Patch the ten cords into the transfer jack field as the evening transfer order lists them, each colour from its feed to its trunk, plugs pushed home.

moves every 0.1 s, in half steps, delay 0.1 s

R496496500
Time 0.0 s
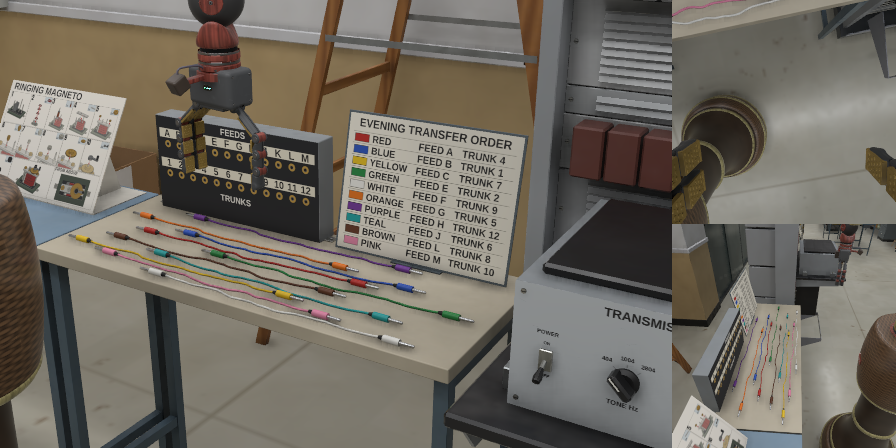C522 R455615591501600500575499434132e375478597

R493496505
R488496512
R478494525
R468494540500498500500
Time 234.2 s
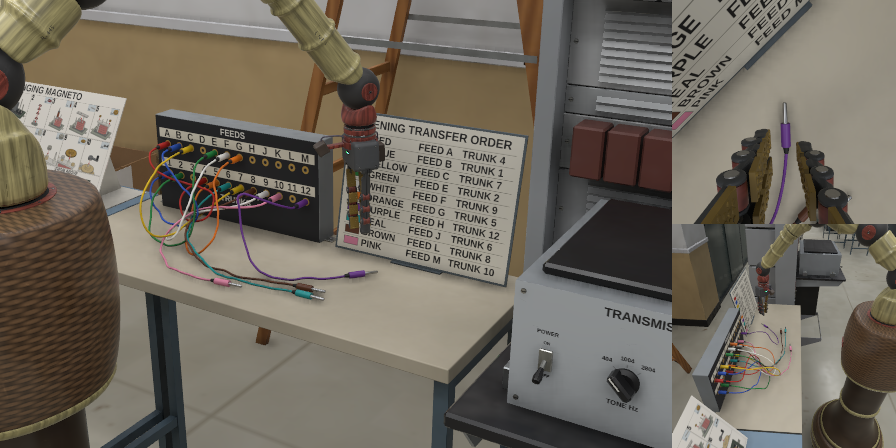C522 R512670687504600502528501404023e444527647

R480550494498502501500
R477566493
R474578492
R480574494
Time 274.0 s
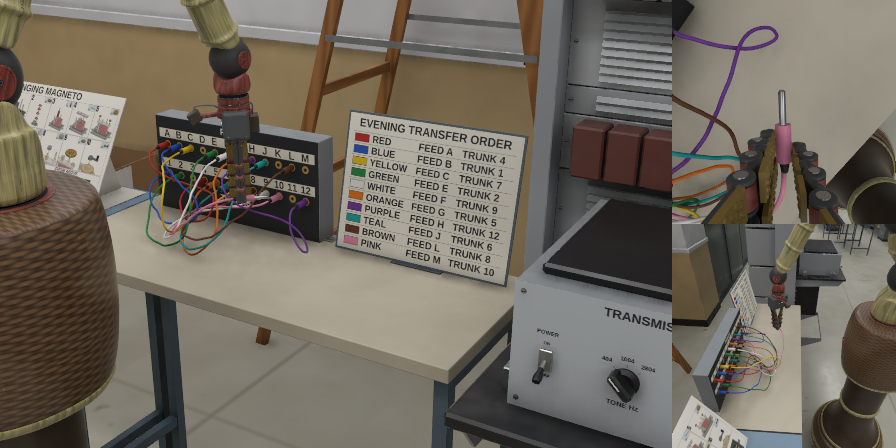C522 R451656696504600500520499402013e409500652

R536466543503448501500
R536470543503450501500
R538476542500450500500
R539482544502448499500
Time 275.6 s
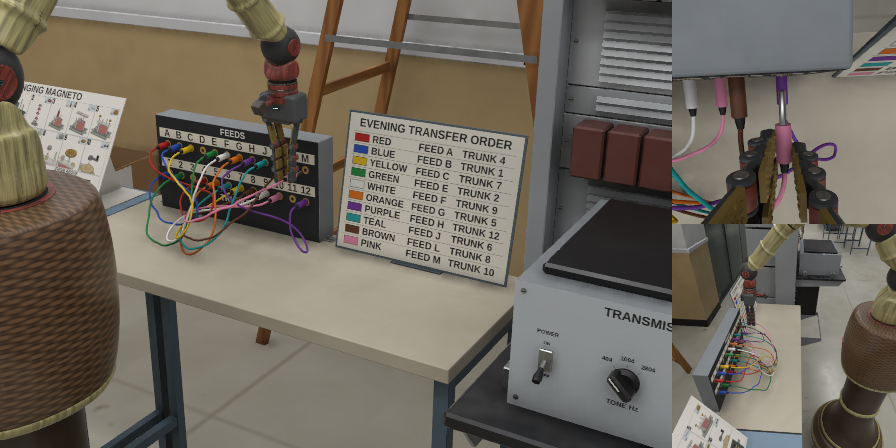C522 R473655723503600503584499445013e419514663

hold
R502496499500498500500
R503496503500496500500
R508496509
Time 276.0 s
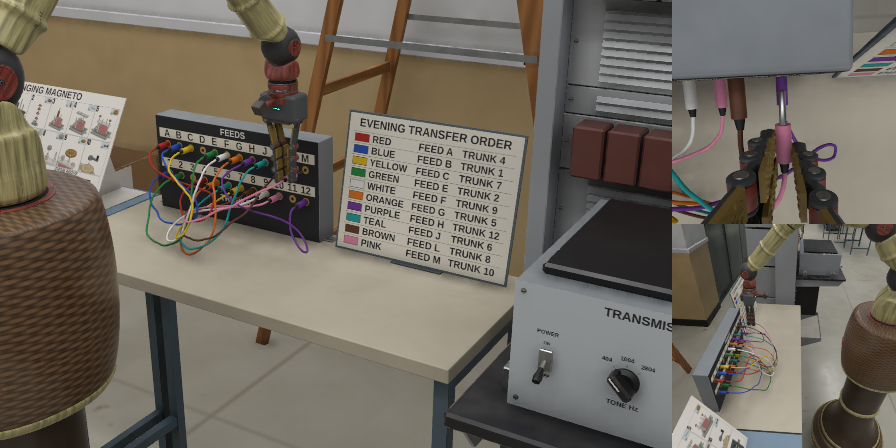C522 R473655724503600503584499446013e419515663

R510498513
R514496518500498500500
R516494521
R517494523
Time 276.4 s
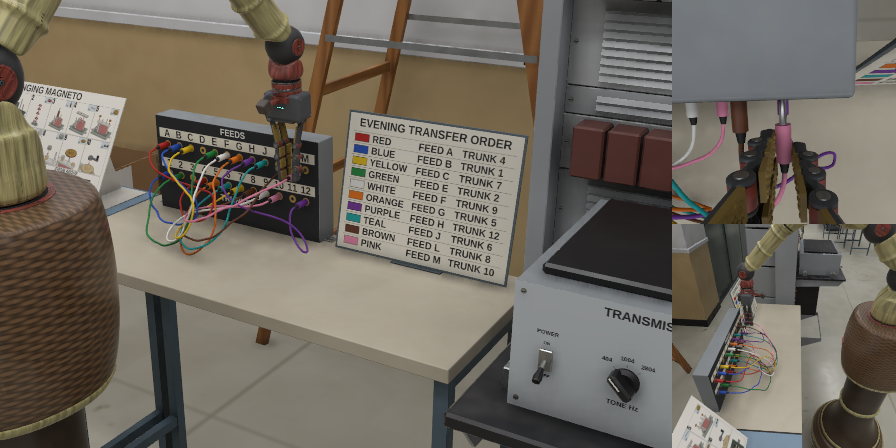C522 R475655727502600502585499447013e420517665

R515494524504500498500
R518492525
R519490529
R520490531
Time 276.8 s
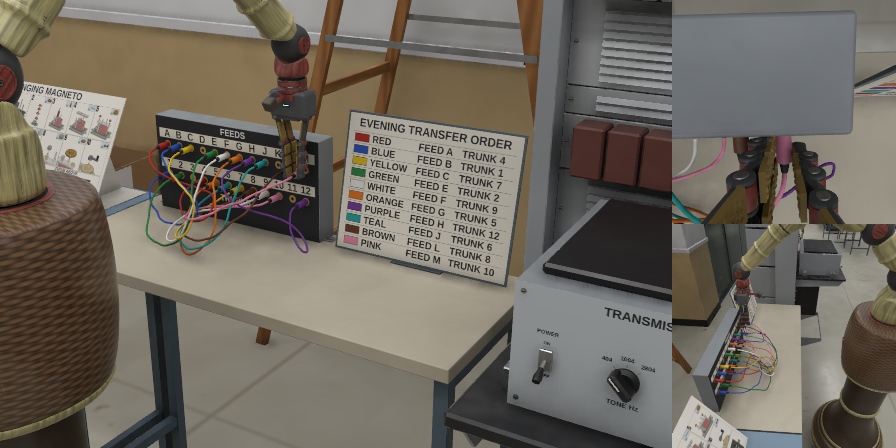C522 R477655730502600502585499447013e422520667

R515492524
R510492513
R506494508
R503494503505500498500
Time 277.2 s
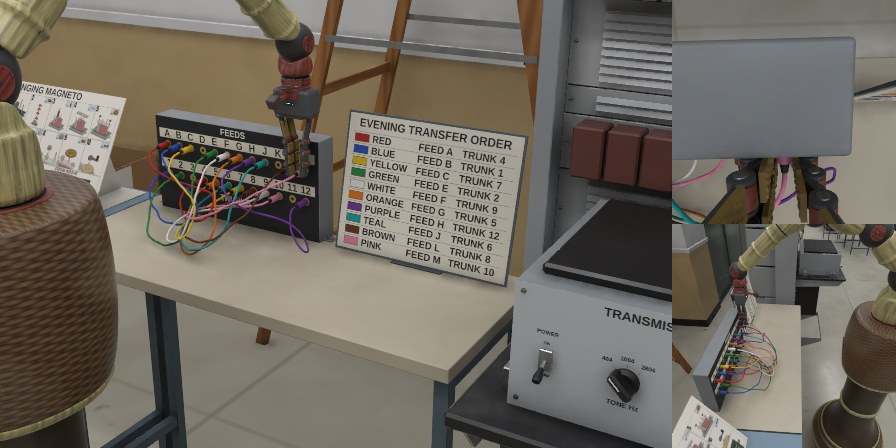C522 R479655732501600501585499447013e423523669

R499496498504500498500
R498496496
hold
hold
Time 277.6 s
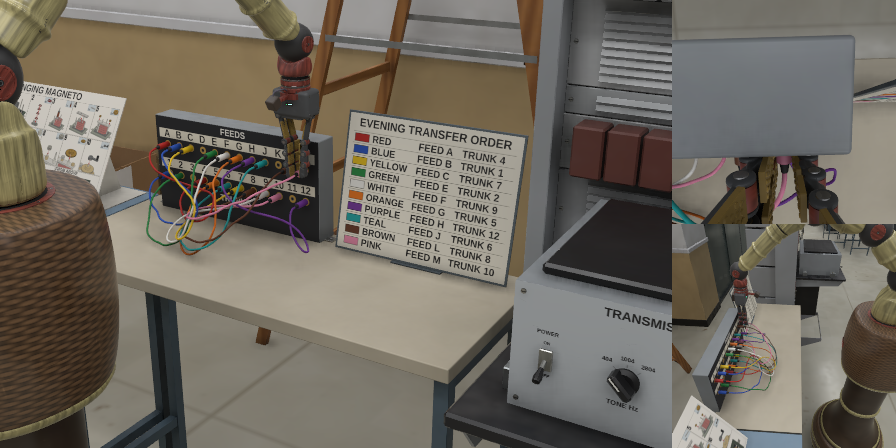C522 R479655732502600502585499447013e422522668

R498496496500500500510
hold
hold
hold
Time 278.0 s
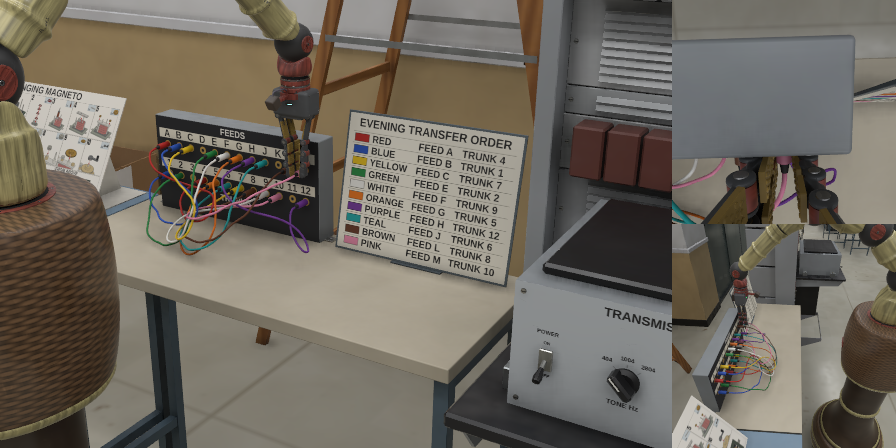C522 R479655732502600502585499447013e422521668

hold
hold
R500492496
R499482492
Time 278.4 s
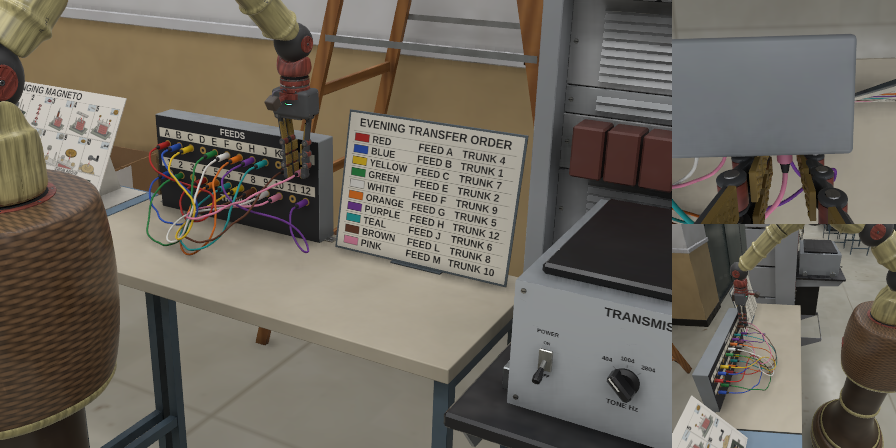C522 R478655732502600502585499447023e422521668

R494466485
R488448477
R481436467
R474432457
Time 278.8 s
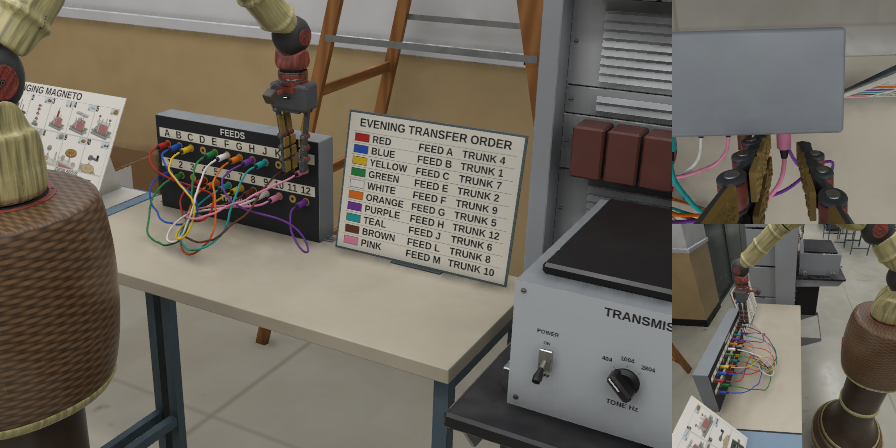C522 R477650730502600502585499447023e420516665

R474442457
R481458467
R489478481
hold
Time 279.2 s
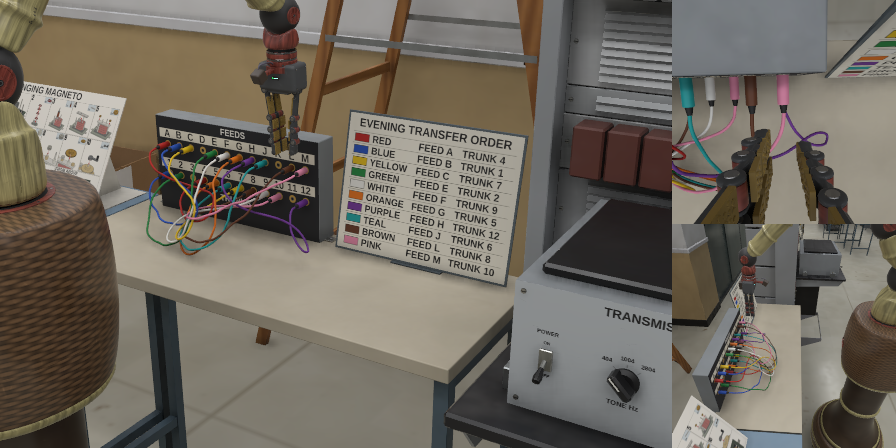C522 R472638723503600503585499447023e415505658

hold
hold
hold
hold
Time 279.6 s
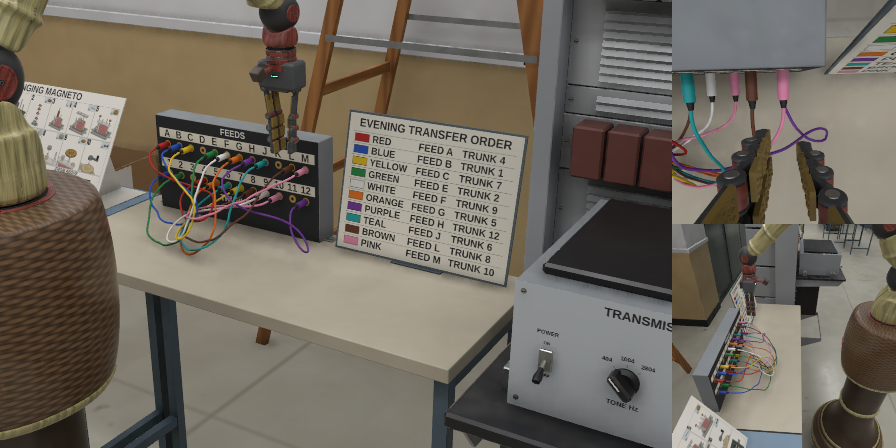C522 R472638722502600502585499447023e415504658

hold
R500496496
R500496496
hold
R500496496
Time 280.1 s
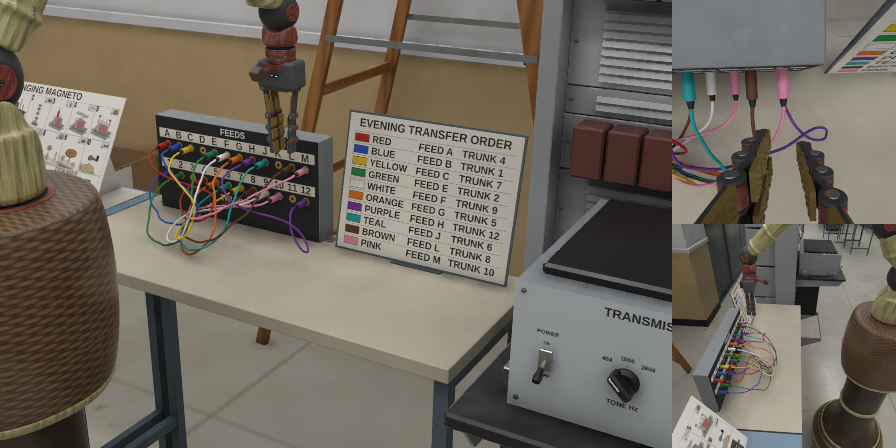C522 R472638722502600502585499447023e414504658

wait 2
R485492491505500498540
R469486485508500494540
R442474473515500489540
R422466467522500486540
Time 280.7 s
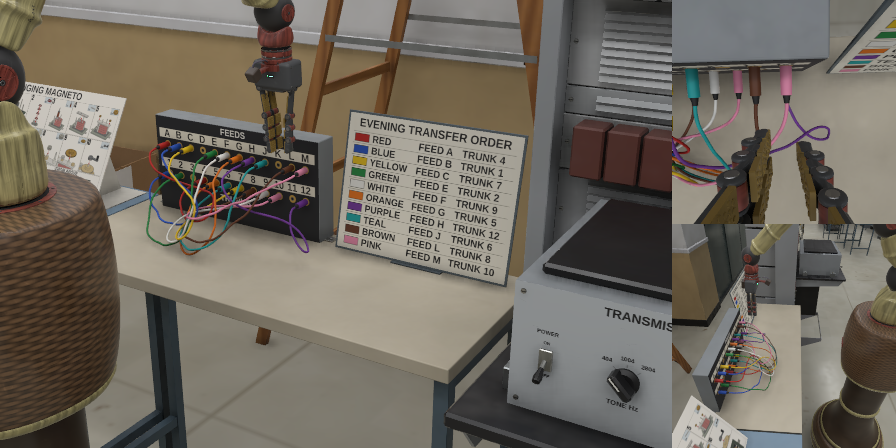C522 R469637721504600505585499447023e412501655

R406462460526500484540
R404460459528500483540
R404462461528500483540
R410464463527500486540
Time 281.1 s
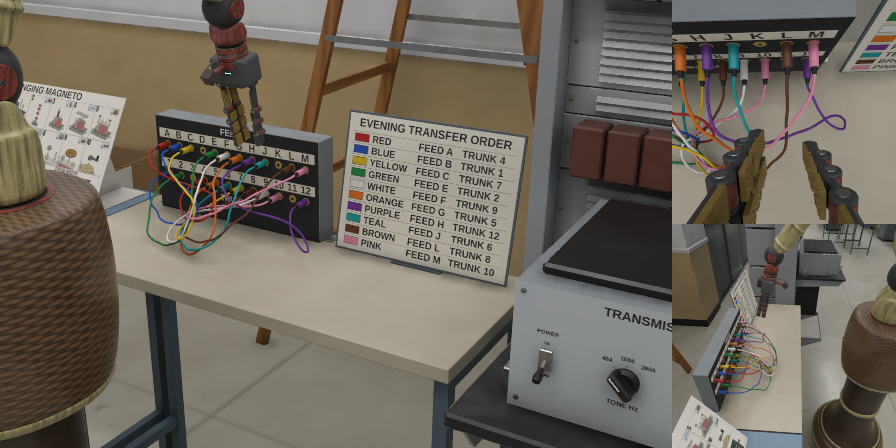C522 R451630714515596522585499447038e396487642

R430472470519500489540
R454480479513500494540
R468486486507500497540
R472488486507500495540
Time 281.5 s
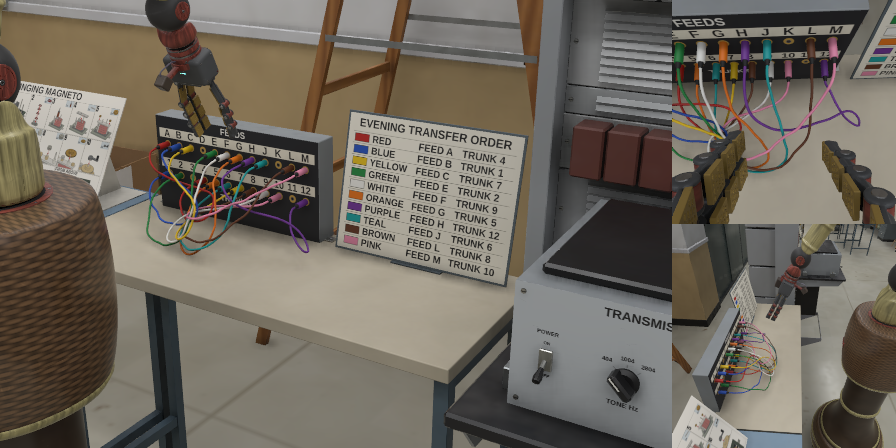C522 R436624708524590536584499446073e384480631

R468484486508500494540
R462484484508500494540
R462482484508500494532
R464484483508502494500
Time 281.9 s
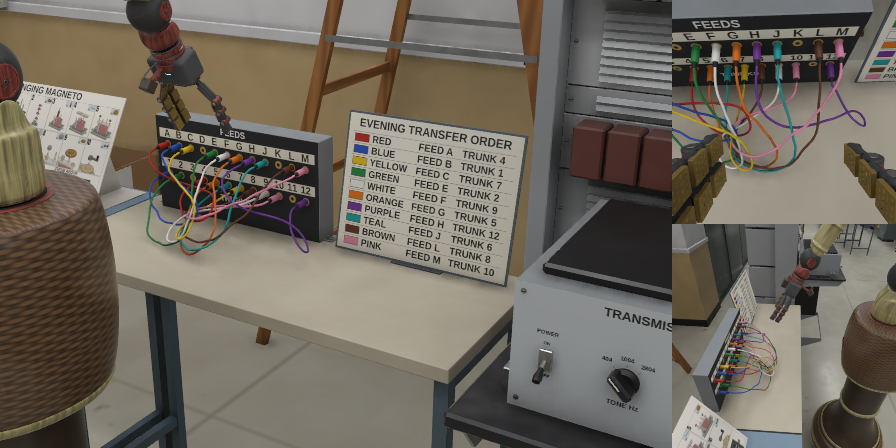C522 R430622706527587541585499447109e378478624

R465484485510502493500
R465486485510500493500
R465488485510500493500
R468486486508500494500e468530442
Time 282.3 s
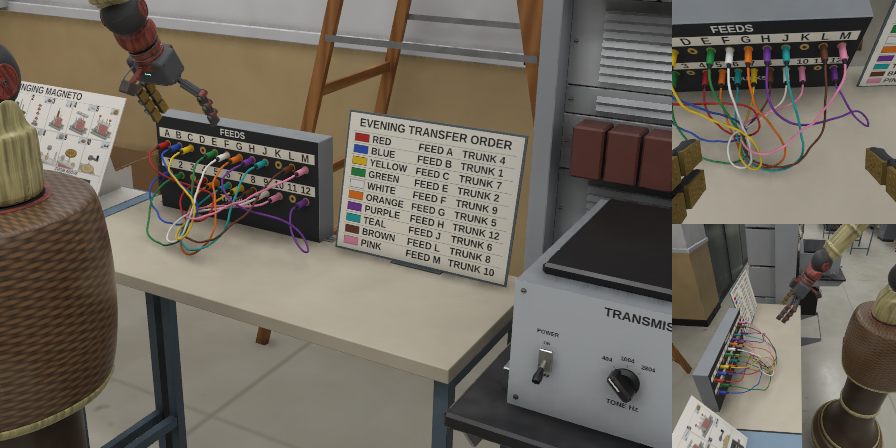C522 R423619704531583547584499446132e366489606

R468486486508500494500
R475490489507500497500
R488494492
R498496495
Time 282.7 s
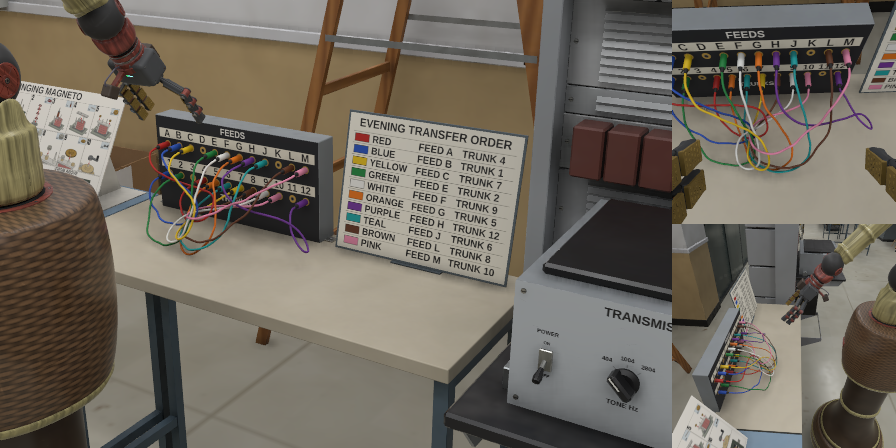C522 R417617702534579551584499446132e359496593

hold
hold
hold
hold
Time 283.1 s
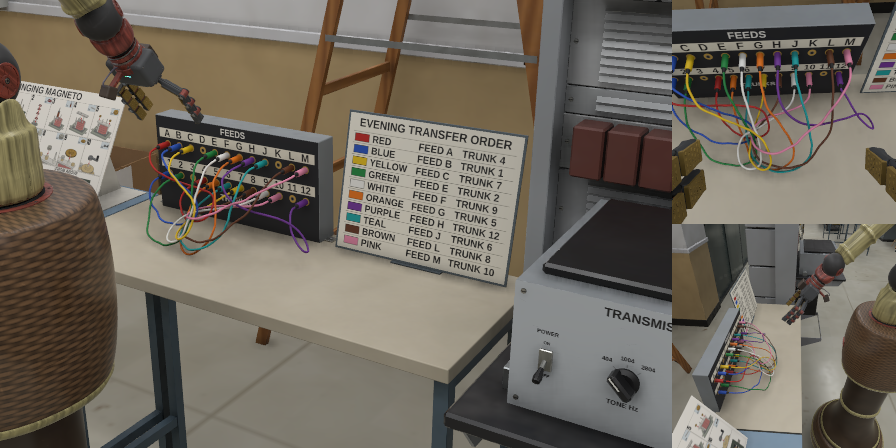C522 R416617702534579552584499446132e359496593

hold
hold
hold
hold
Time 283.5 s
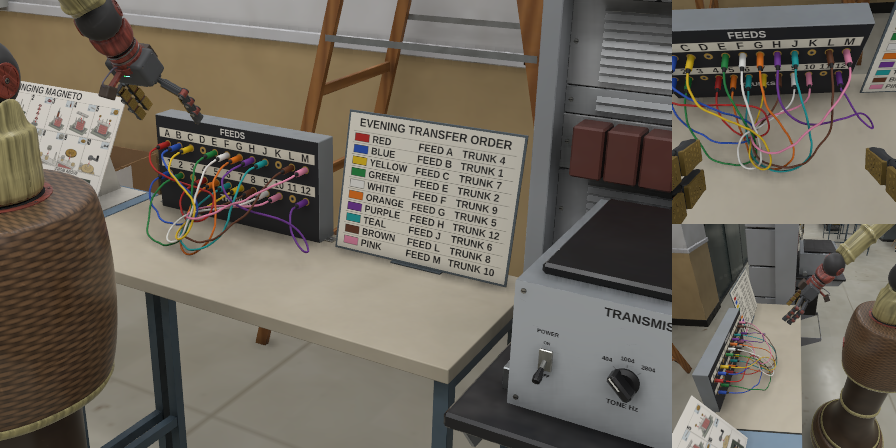C522 R416617701534579552584499446132e359496593

hold
hold
hold
hold
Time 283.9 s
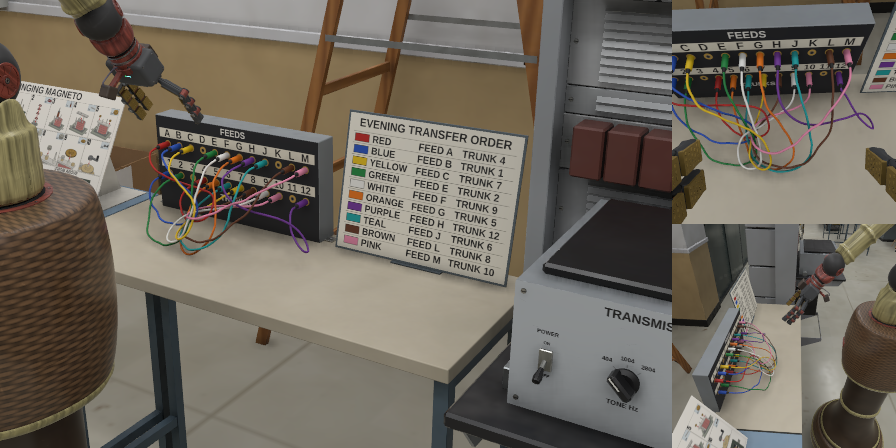C522 R416617701534579552584499446132e359496593

hold
hold
hold
hold
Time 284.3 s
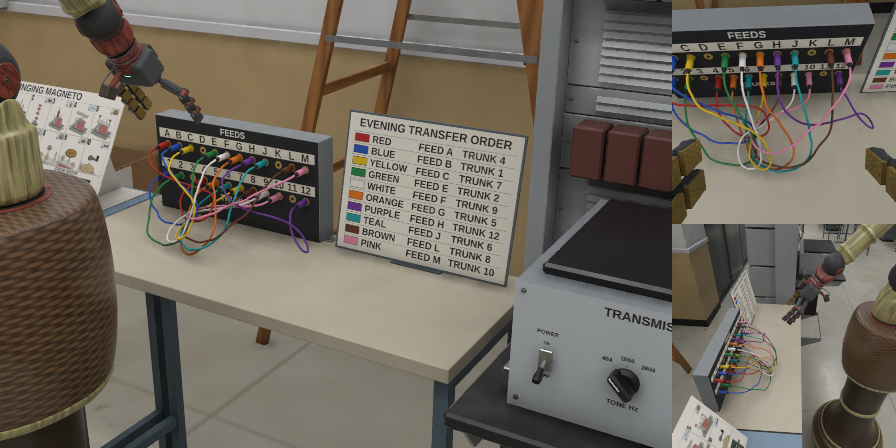C522 R416617701534579552584499446132e359496593

done
